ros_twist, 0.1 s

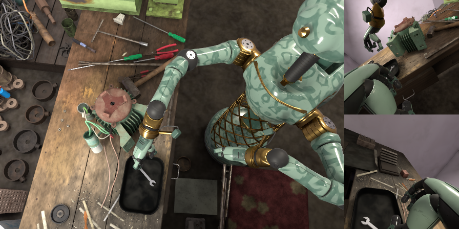R 584 -82 153, 10 32 -94, 98 12 14, 17, tips 14 19 91, 15 60 92, 6 37 62. L 348 53 141, -9 -21 -97, -79 61 -6, 16, tips 14 -19 90, 14 -60 92, 5 -37 62. Camera 594 68 1023, -19 -25 -95, -79 61 0

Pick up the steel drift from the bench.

right_twist: {linear: {x: -0.067, y: -0.043, z: 0.149}, angular: {x: 0.63, y: 0.18, z: 0.03}}
right_gripper: {position: 0.017}
right_thumb: {thumb_x: 0.000, thumb_y: 0.000, thumb_z: 0.000}
right_index: {index_x: 0.000, index_y: 0.000, index_z: 0.000}
right_middle: {middle_x: 0.000, middle_y: 0.000, middle_z: 0.000}
left_twist: {linear: {x: -0.004, y: -0.191, z: -0.046}, angular: {x: -0.02, y: -0.05, z: -0.06}}
left_gripper: {position: 0.016}
left_thumb: {thumb_x: 0.000, thumb_y: 0.000, thumb_z: 0.000}
left_index: {index_x: 0.000, index_y: 0.000, index_z: 0.000}
left_middle: {middle_x: 0.000, middle_y: 0.000, middle_z: 0.000}
